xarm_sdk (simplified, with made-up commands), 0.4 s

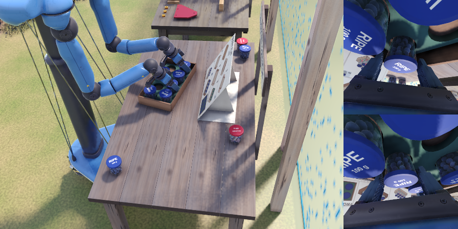R 469 32 63, 38 37 -85, -70 71 0, 76. L 518 206 64, 46 26 -85, -49 87 0, 76. Base. Camera 776 -1404 1304, -16 69 -71, 99 15 -7
right.set_servo_cartesian([469.5, 32.5, 63.0, 179.9, 32.1, -135.4])
right.set_gripper_position(690)
left.set_servo_cartesian([518.3, 205.5, 64.4, -179.8, 32.2, -150.5])
left.set_gripper_position(692)
base.move(0.0, 0.0, 0.0)

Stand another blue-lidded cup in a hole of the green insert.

right.set_servo_cartesian([469.8, 32.3, 71.5, 179.9, 32.0, -135.4])
right.set_gripper_position(692)
left.set_servo_cartesian([518.2, 206.0, 72.8, -179.8, 32.1, -150.4])
left.set_gripper_position(693)
base.move(-0.1, 0.1, 0.0)
